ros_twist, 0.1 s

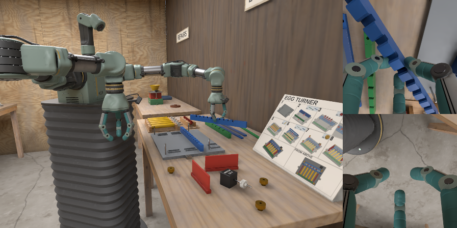R 340 -297 164, 0 0 -100, 43 -90 0, 37, tips 0 -26 146, 23 13 147, -23 13 147. L 628 252 110, 0 0 -100, -37 -93 0, 21, tips 0 15 148, 17 -11 147, -17 -11 147. Base. Camera 728 -919 387, -29 93 -21, 96 29 -2

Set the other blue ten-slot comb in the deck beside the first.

right_twist: {linear: {x: 0.000, y: 0.000, z: 0.000}, angular: {x: 0.00, y: 0.00, z: 0.00}}
right_gripper: {position: 0.036}
right_thumb: {thumb_x: 0.000, thumb_y: 0.000, thumb_z: 0.000}
right_index: {index_x: 0.000, index_y: 0.000, index_z: 0.000}
right_middle: {middle_x: 0.000, middle_y: 0.000, middle_z: 0.000}
left_twist: {linear: {x: -0.007, y: -0.007, z: 0.053}, angular: {x: 0.00, y: 0.00, z: 0.53}}
left_gripper: {position: 0.006}
left_thumb: {thumb_x: 0.000, thumb_y: 0.000, thumb_z: 0.000}
left_index: {index_x: 0.000, index_y: 0.000, index_z: 0.000}
left_middle: {middle_x: 0.000, middle_y: 0.000, middle_z: 0.000}
cmd_vel: {linear: {x: 0.000, y: 0.000}, angular: {z: 0.00}}
